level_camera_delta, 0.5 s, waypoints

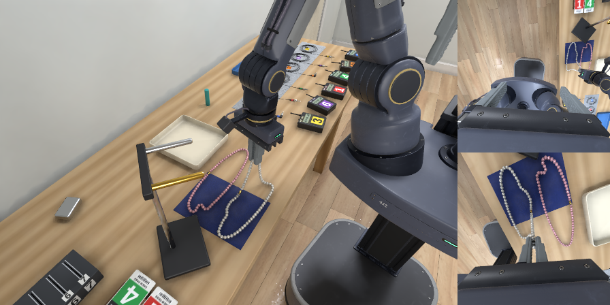R 55 483 471, -1 100 0, -66 0 75, 6. L 260 131 238, 0 100 0, -72 0 70, 110. Camera 592, -1 70 71, 100 2 0

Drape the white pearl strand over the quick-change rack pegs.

R497375486500532499494 L500500500500500500500
